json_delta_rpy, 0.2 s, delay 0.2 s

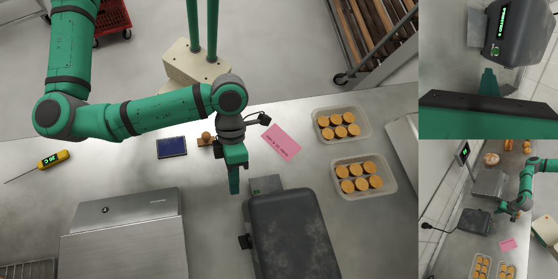R 292 659 1008, 43 44 -78, 55 55 62, 0. Camera 395 646 1617, -28 -20 -94, -58 81 0

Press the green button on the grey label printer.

{"arm": {"position": {"x": -20.6, "y": 16.2, "z": -2.5}, "rotation": {"roll": 0.8, "pitch": -0.8, "yaw": -0.3}}}
